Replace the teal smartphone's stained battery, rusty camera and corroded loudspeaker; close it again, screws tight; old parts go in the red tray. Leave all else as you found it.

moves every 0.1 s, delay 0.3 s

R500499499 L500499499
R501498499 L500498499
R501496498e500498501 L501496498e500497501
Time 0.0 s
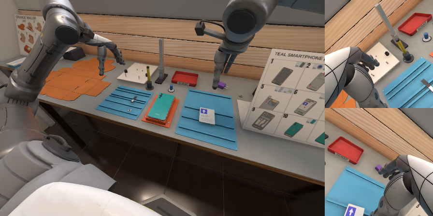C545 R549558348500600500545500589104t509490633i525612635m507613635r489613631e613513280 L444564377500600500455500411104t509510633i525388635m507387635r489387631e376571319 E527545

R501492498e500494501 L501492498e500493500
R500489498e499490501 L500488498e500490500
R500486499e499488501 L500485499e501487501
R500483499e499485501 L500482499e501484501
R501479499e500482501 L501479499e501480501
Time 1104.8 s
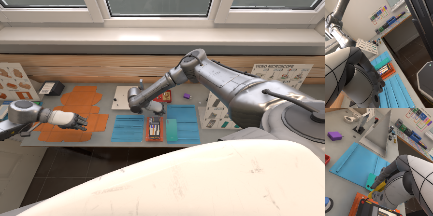C560 R494683344506600501599494486004t517543633i526562635m507562634r489536573e535585345 L399651303530595500405530500000t523452587i519450634m506453580r489456571e350568233 E482560

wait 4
R502502499500501500500
R502502499500510500500
R501501499500522501500
R501501500500537501500
R502502500500547500500
R502502500500552500500
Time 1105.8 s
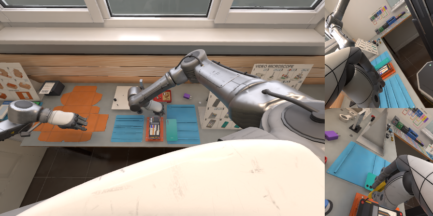C560 R494683344506600500597494477004t517543633i526562635m507562634r489536573e536585345 L399651303530595500405530500000t523452587i519450634m506453580r489456571e350568233 E482560

R502501499500554501500
R503501500499554501500
R503502500499554501500
R502502500500554501500
R502502499501554501500
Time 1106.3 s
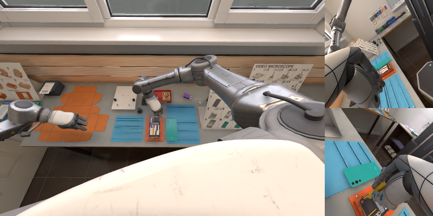C560 R494683344504600496537495407004t517543633i526562635m507562634r489536573e550591344 L399651303530595500405530500000t523452587i519450634m506453580r489456571e350568233 E482560

R503502499501553501500
R503502499500553501500
R503501500500552501500
R503501500501550501500
R503502499501544501500
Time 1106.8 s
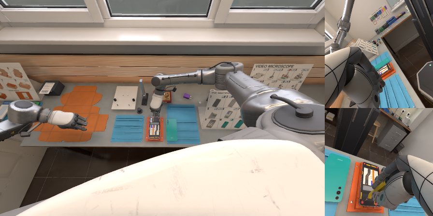C560 R493683344500600496445496416004t517543633i526562635m507562634r489536573e576595339 L398651303530595500405530500000t523452587i519450634m506453580r489456571e349568233 E482560

R502502498501538501500
R501502498501533501500
R501502497501532500500
R501502498501535500500
R501502498501540500500
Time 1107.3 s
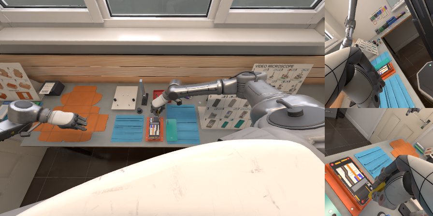C560 R493683344498600498403497476004t517543633i526562635m507562634r489536573e595599329 L398651303530595500405530500000t523452587i519450634m506453580r489456571e349568233 E482560

R502502498501546500500
R502503498501551499500
R501503498501553499500
R501503499501553499500
R502502499501544498500
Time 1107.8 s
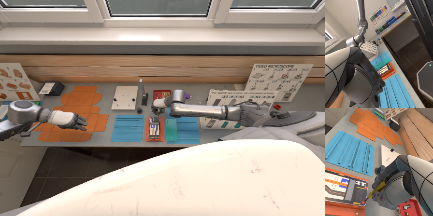C560 R493683344497600499412498548004t517542633i526562635m507562634r489536573e597625299 L398650303530595500405530500000t523452587i519450634m506453580r489456571e349568233 E482560

R502503498501532498500
R501503499501518499500
hold
hold
hold
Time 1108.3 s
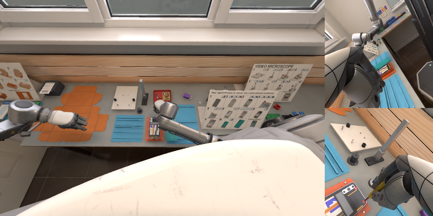C560 R494683344498600501461498592004t517542633i526562635m507562634r489536573e579641274 L398651303530595500405530500000t523452587i519450634m506453580r489456571e350569234 E482560

R501498499
R501496498
R501494499
R501492499
hold
